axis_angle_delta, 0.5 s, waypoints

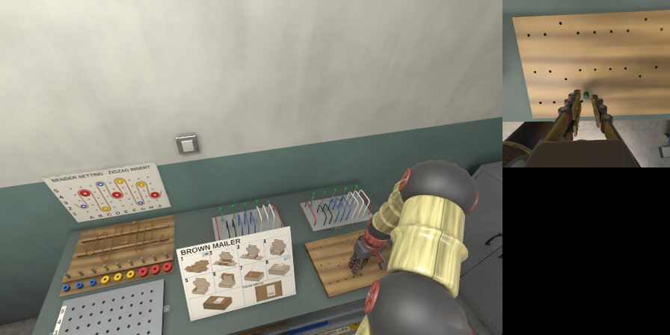R 392 -373 934, -1 0 -100, 0 -100 0, 23. Base. Camera 57 165 1898, 72 -19 -67, -25 -97 0

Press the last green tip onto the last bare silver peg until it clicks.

position: 0.1 0.0 -2.8; rotation: -0.45 0.89 0.10 0.1
base: 0.0 0.0 0.0
